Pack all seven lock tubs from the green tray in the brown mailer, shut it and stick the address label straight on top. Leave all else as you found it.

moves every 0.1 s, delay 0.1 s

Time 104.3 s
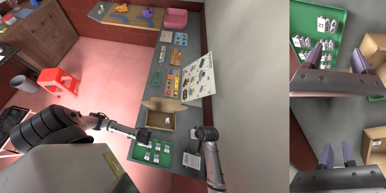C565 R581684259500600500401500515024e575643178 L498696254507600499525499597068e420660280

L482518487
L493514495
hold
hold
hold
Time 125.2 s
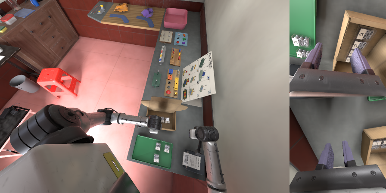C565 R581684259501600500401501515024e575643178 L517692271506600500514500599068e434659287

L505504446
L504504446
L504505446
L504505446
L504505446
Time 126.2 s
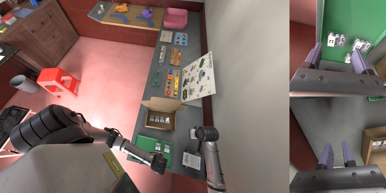C565 R581684259501600500401501515024e575643178 L520701223506600500514500599068e443664256

hold
hold
hold
hold
L500512500
L501523500500500499500
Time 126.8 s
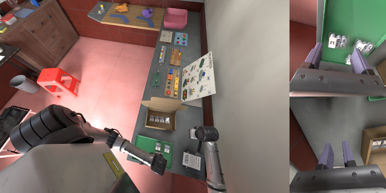C565 R581684259500600500401500515024e575643178 L520702222507600499515500599068e443664255

L500525500
L500518500
L500509500
hold
L500500500
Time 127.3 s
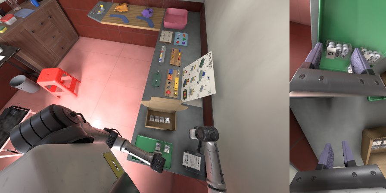C565 R581684259501600500401501515024e575643178 L521711222507600499515500599068e442664255

L500500500500501500483
hold
hold
hold
hold
hold
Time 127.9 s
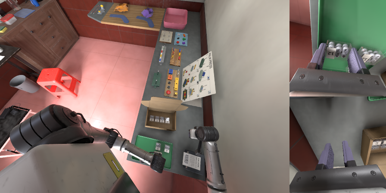C565 R581684259501600500401500515024e575643178 L521711222507600499515500599054e442664256

L500500500500500500496
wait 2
L500484500
L501467502
L503455509
L506455519
L510466533
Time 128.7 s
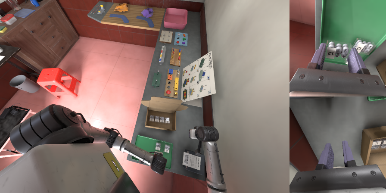C565 R581684259500600500401500515024e575643178 L521700224508600499515500599053e443664256

L514482545
L516493553500499500500
L517498555
L517500554
L517500554
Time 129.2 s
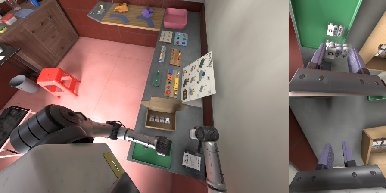C565 R581684259501600500401501515024e575643178 L528690247507600499515500599053e448663268

L517500554500500500500
L516500554
L516500554
L516500553
L515500548
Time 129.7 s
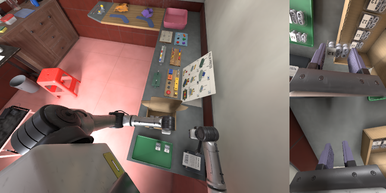C565 R581684259501600500401501515024e575643178 L537690275507600499515500599053e454659283

L513499540
L507499524
hold
L500501500
hold
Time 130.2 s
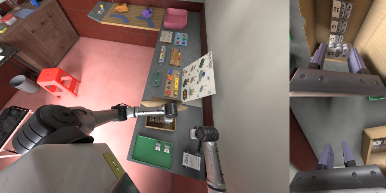C565 R581684259501600500401501515024e575643178 L542690292507600499515500599053e458655291

L500502500
L500513500
L500525499
L500532498
L500532499
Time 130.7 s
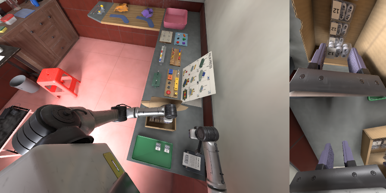C565 R581684259500600500401500515024e575643178 L542695292507600499515500599053e458656290

L500524500
L500514500501500500515
hold
hold
hold
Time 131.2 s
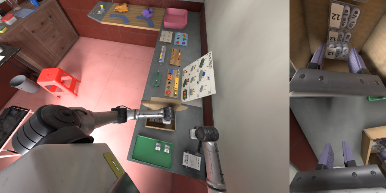C565 R581684259501600500401501515024e575643178 L542706292507600500515499599054e457657288

L500500500
hold
hold
hold
L500485500
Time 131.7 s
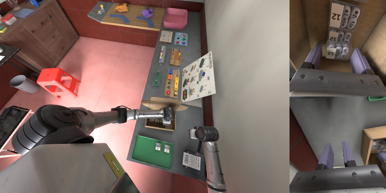C565 R581684259501600500401500515024e575643178 L542706291507600500515499599068e457657288

L500471498
L497464489
L492469477500501501500
L487483463499502501500
L485498455499502500500
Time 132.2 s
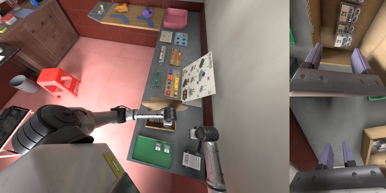C565 R581684259500600500401500515024e575643178 L540692285507600500515499599068e456657289

L483505451500502500500
L483506450500502500500
L483506451500502500500
L483507451500502500500
L483507451500503501500
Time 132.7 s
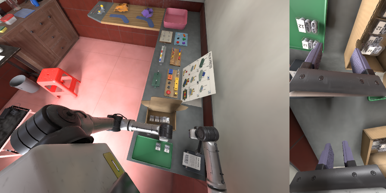C565 R581684259500600500401500515024e575643178 L531694260507600499519499598068e450661277

L485508453
L489514466500502500500
L493519479
L496514492
L499505498
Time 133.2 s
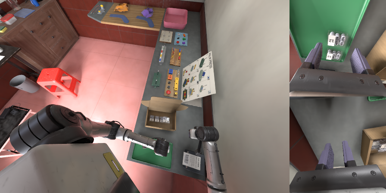C565 R581684259500600500401500515024e575643178 L525701242507600499522499597068e445663267

hold
hold
L500513500499500500500
L499524500499499500500
L499525500
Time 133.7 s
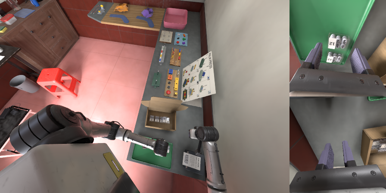C565 R581684259501600500401501515024e575643178 L525705241507600498522500598068e444663266

L499518500
L500509499
L500503500
hold
L500500500500500500483
hold
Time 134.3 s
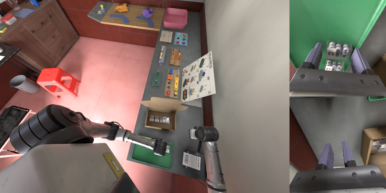C565 R581684259501600500401500515024e575643178 L525711241507600498521500598068e443664266

hold
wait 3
L500500500500500500496
hold
hold
L500486500
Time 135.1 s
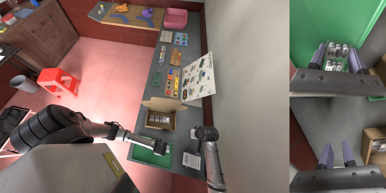C565 R581684259501600500401500515024e575643178 L525711241507600498521500598053e443664266

L500471501
L501459507
L502457514
L504465528500499500500
L505477540500498500500
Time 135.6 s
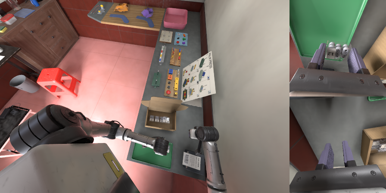C565 R581684259500600500401500515024e575643178 L525696244507600498521500598053e444663268

L506489548500498500500
L506496551500498500500
L506500551500498500500
L506500551500498500500
L506501551501498500500
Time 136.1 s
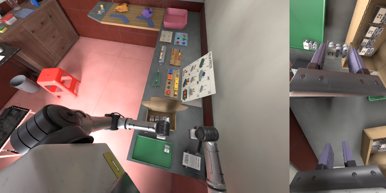C565 R581684259501600500401500515024e575643178 L528690268507600498518501598053e446661280

L506500550501498500500
L505500544500498500500
L504500535500498500500
L503500520
hold
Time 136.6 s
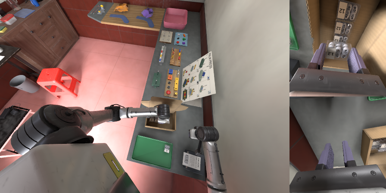C565 R581684259501600500401501515024e575643178 L531690292507600498514501599053e447657292

L500500500
hold
L499502500
L500513500
L500525499
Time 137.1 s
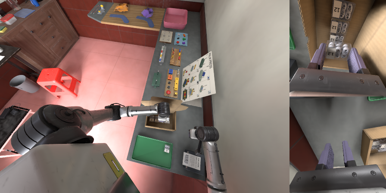C565 R581684259500600500401500515024e575643178 L531690293507600499514500599053e447657293

L500531498
L500531499
L500523499500501500500
L500514500500501500515
L500506500
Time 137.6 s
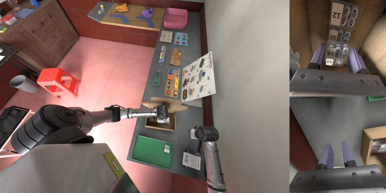C565 R581684259501600500401501515024e575643178 L531704293507600499515500599053e446658290

hold
hold
hold
hold
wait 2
L500485500
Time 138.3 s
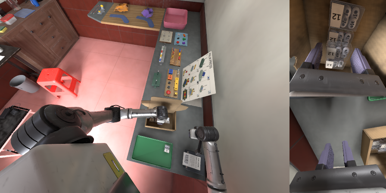C565 R581684259501600500401500515024e575643178 L531706293507600499515500599068e446658290

L501470498
L503463488500501500500
L505469473500502500500
L508483458500503500500
L509498450500503501500
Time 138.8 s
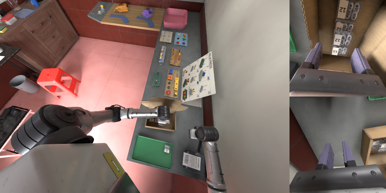C565 R581684259500600500401500515024e575643178 L532693288507600499516500599068e448658290

L509505446500504501500
L510506446500504500500
L510506447500504500500
L510506447500504500500
L509506447500504500500
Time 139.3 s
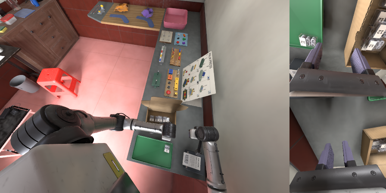C565 R581684259500600500401500515024e575643178 L537694261506600499523500597068e455660276

L509507450499503500500
L507514462499503500500
L504519477
L501514490
L500506497
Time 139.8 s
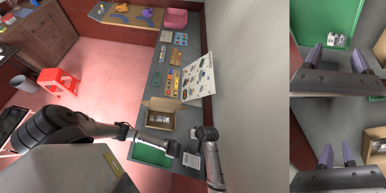C565 R581684259501600500401501515024e575643178 L541700239506600498528500596068e461661264

hold
L500500501
hold
hold
L501512500
L501524500501500499500
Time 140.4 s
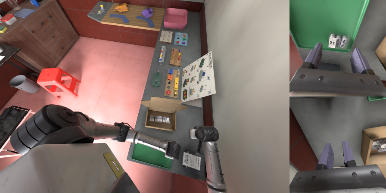C565 R581684259500600500401500515024e575643178 L541701238506600498528501596068e461661264

L500525500
L500518500
L501509500
L500503500
hold
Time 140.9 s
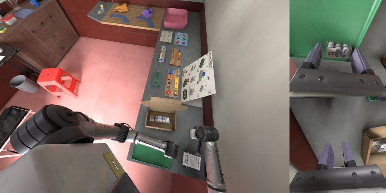C565 R581684259501600500401501515024e575643178 L541711238507600499528500596068e460661263

L500500500500500500483
hold
hold
hold
hold
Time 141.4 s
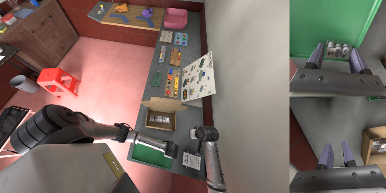C565 R581684259501600500401501515024e575643178 L541711238507600498528500596061e460661263

L500500500500500500496
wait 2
L500484500
L499467502
L497455509
L493455519500499500500
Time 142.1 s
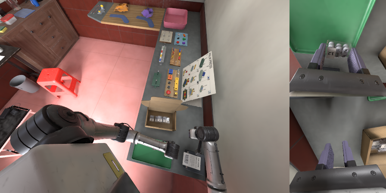C565 R581684259500600500401500515024e575643178 L541705238507600498528500596053e460661263

L487466534500498500500
L483481546500497501500
L480494552500496501500
L480499554500496500500
L480500554500496500500
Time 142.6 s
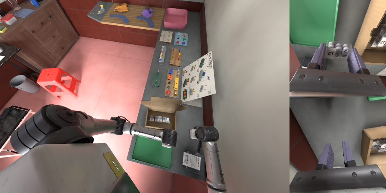C565 R581684259500600500401500515024e575643178 L535690256507600498524500597053e453661274

L481500554500496500500
L481500553500496500500
L481500552501496500500
L482500547501497500500
L486500539500497500500
